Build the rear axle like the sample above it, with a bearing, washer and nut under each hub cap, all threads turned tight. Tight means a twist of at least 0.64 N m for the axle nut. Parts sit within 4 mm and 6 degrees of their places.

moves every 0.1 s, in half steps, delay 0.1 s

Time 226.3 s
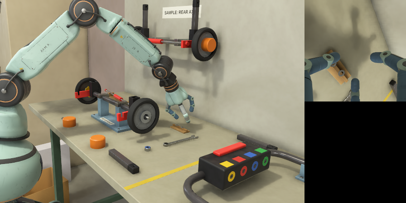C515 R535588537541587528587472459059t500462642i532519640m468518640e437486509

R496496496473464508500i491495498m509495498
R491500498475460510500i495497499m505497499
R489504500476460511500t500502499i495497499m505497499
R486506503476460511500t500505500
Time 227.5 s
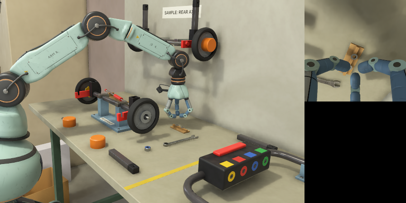C515 R527591537503600502584497554020t500480631i515508631m485509631e446498515

R497516500499496501500
hold
hold
hold
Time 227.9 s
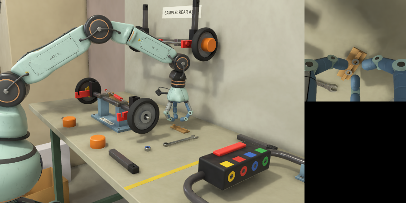C515 R526594537500600500581500559028t500478633i519511633m481511633e447501516

R503514500
R503528500
R501528501
R500520500
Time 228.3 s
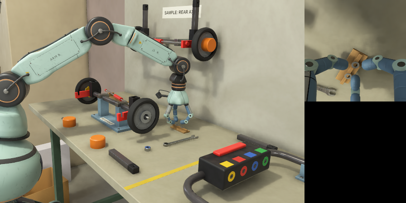C515 R526598537500600500581500558028t500478633i519511633m481511633e448502516

R500510500
R500504500
hold
Rt500506500i496497500m505497500
hold
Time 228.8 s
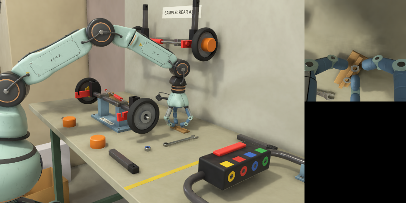C515 R526600537500600500581500558028t500478633i519511633m481511633e449503517

Ri496497500
Rt500504500i495497500m505497500
Rt500503500i495498500m505497500
Rt500504500i495498500
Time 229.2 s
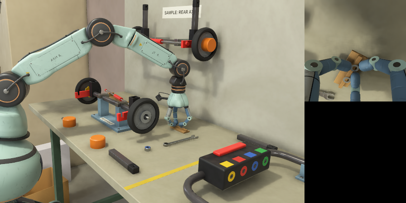C515 R526600537500600500581500558015t500484633i514508633m487508633e449503517

Rt500504500i495497500m505497500
Rt500504500i496497500m505497500
Rt500501499i498498498m503498498
Rt500503497i495497495m506497495
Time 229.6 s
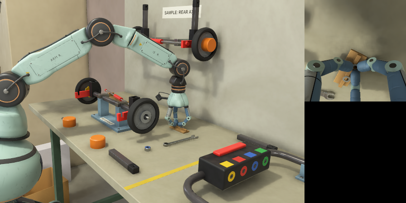C515 R526599537500600500581500558009t500487634i511506635m490506635e449503517

Rm506496494
Rm505497495
hold
hold
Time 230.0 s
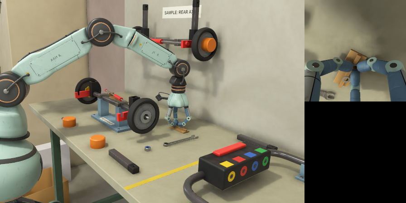C515 R526600537500600500581500558010t500486633i511506633m489506633e449503517

hold
hold
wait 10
R500492500
R500484500
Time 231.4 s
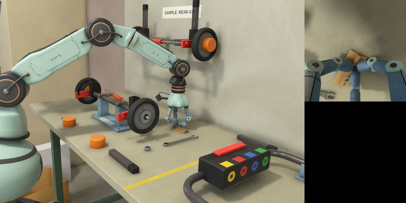C515 R526600537500600500581500558010t500486633i511506633m489506633e449503517

R500482500
R500484500
R500488500
hold
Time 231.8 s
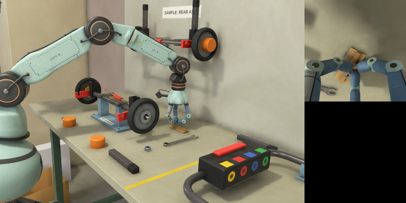C515 R526596537500600500581500558010t500486633i511506633m489506633e448502516

hold
hold
R491496498496494499500
R481490494491484495500
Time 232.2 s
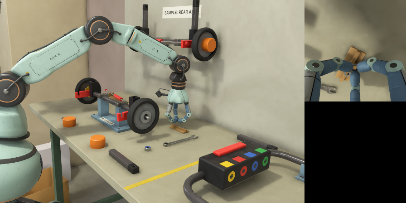C515 R526596537500600500581500559010t500486633i511506633m489506633e448501516

R466486493486472492500
R454486491481464491500
R450486489477460490500
R451484491474458490500
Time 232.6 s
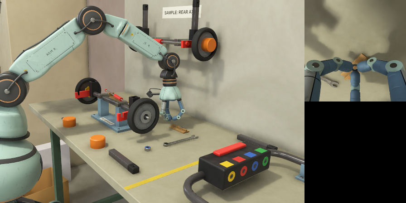C515 R518593534508599489566503575010t500486633i511506633m489506633e441493518

R453478495471456493500
R459474500472458495500
R466468507470460497500
R471462511469460498500
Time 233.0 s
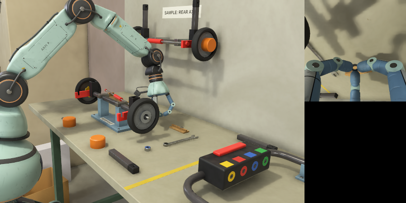C515 R509588533520594473538517591010t500486633i511506633m489506633e430483520

R475456515467460500500
R480454519466462501500
R482454519465464503500
R484452520466466504500
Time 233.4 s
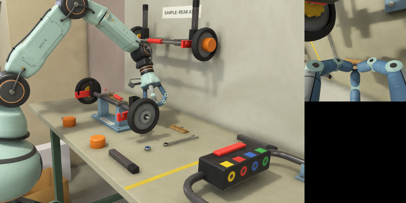C515 R504578536530586459510540591010t500486633i511506633m489506633e422479523

R482450522465464506500
R481452521462466506500
R482454519461468507500
R484452520461470510500
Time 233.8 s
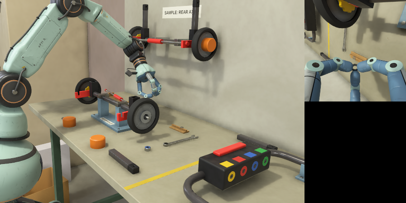C515 R500567540540574446485563576010t500486633i511506633m489506633e418477526

R482450522459472512500
R484452518458472510500
R491454510459474512500
R497458500462480511500
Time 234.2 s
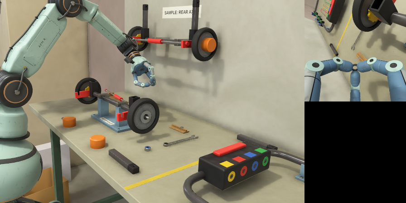C515 R497554544549557434463582544010t500486633i511506633m489506633e414477529

R504466496469484510500
R505478494479490508500
R503488497489494503500
hold
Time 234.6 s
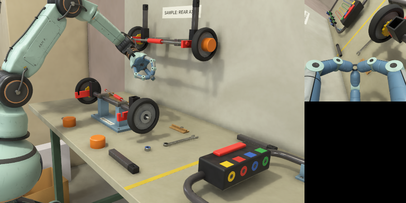C515 R498548543551549430455585527010t500486633i511506633m489506633e414477530

R500500500499500499500
hold
B499501500
Rm506498497 B495504500
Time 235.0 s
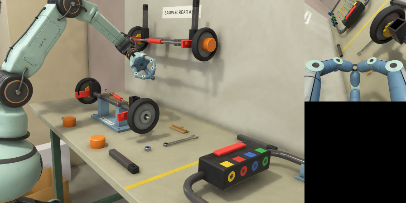C515 R498548543552548429455586526010t500486633i511506633m489506633e414477530

B487510500
B477517500
B469524500
B463529500
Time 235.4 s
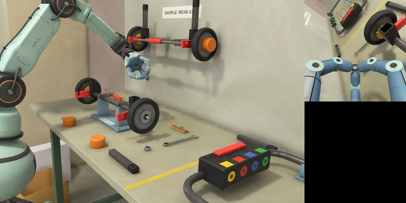C515 R489548543552548429455586526010t500486633i511506633m489506634e407477531

B459532500
B458533500
B460532500
B463529500
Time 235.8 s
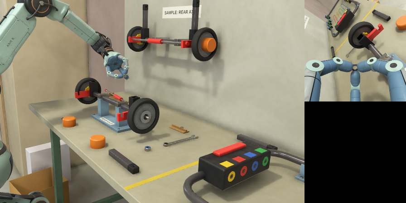C515 R466548544552548429456586526010t500486633i511506633m489506634e385477531

B468525500
B475519500
B483513500
B493506500
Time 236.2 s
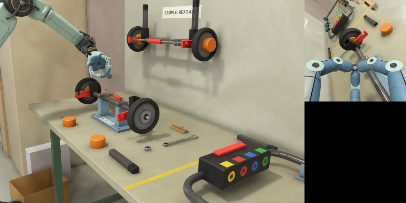C515 R449548544552548429456586526010t500486633i511506633m489506634e367477532

B499503500
B502505500
B503510500
B503516500
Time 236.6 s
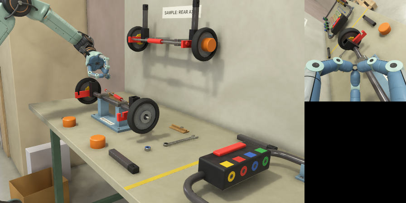C515 R448548546552548429455586526010t500486633i511506633m489506634e364477533

B504521500
B505524500
B506528500
B506530500
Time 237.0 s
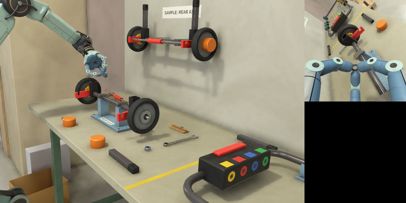C515 R444548555552548429455586526010t500486633i511506633m489506634e360477541

B506533500
B507535500
B508537500
B508536500
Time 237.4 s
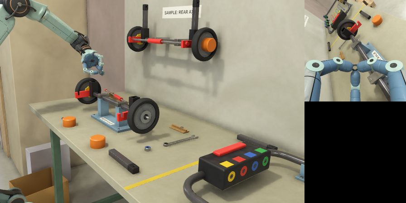C515 R437548571552548429455586526010t500486633i511506633m489506634e352477558

B508536500
B507536500
B507534500
B507532500
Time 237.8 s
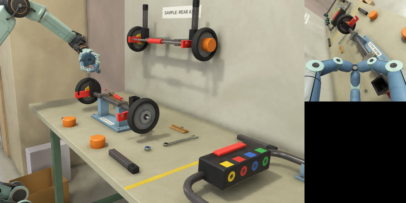C515 R431548584552548429455586526010t500486633i511506633m489506634e347477569

B506529500
B505526500
B505522500
B504518500
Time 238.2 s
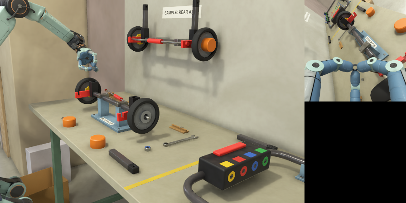C515 R425548595552548429455586526010t500486633i511506633m489506634e342477581

B503514500
B502509500
B501504500
hold
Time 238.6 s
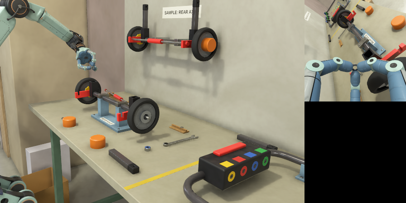C515 R423548601552548429456586526010t500486633i511506633m489506634e339477588

hold
hold
hold
R491506516489496503500
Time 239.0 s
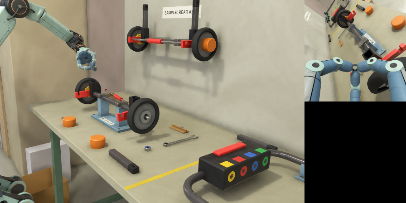C515 R423548600552548429455586526010t500486633i511506633m489506634e339477588

R479514532476490508500t500503498m506498495
R468524549465486514500
R463528555458484516500
R462538550453484519500
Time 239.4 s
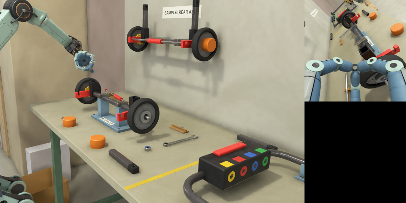C515 R418551608554538425448585504010t500486633i511506633m490506633e340481594

R467548535453486519500
R474560519451488520500
R480568504451492520500
R486574492451494520500
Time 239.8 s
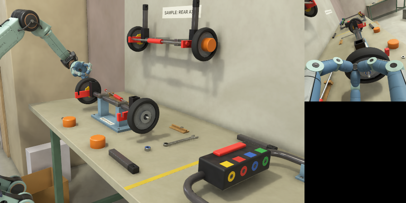C515 R411562614558518421437571469010t500486633i511506633m490506633e342492606

R490574488455496519500
R495562485469498513500
R499548486482500508500
R502526491
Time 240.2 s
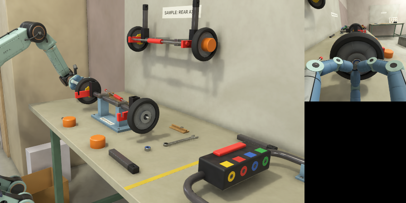C515 R410576612559501419431552450010t500486633i511506633m490506633e346506615

R503508497499500501500i494497495m506498497
hold
hold
R502500491
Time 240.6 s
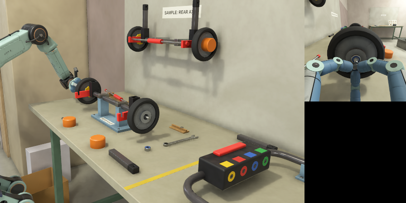C515 R410578611559500419430550449010t500486633i511506633m490507633e348509616

R508502483
R509500481
R508500486
hold
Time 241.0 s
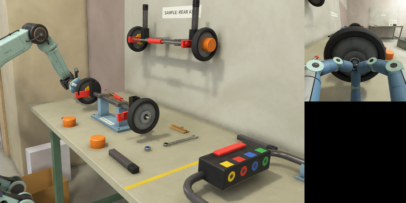C515 R412578608559501419430550449010t500486633i511506632m490507633e349508614

R503500497
hold
Ri494498497
hold
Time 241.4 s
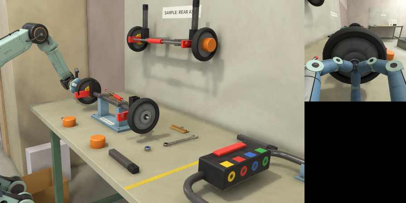C515 R412578607559501419430550449010t500486633i511506632m490507633e349508614

R504500496
R507500490
R508500488
R507500493m505496496
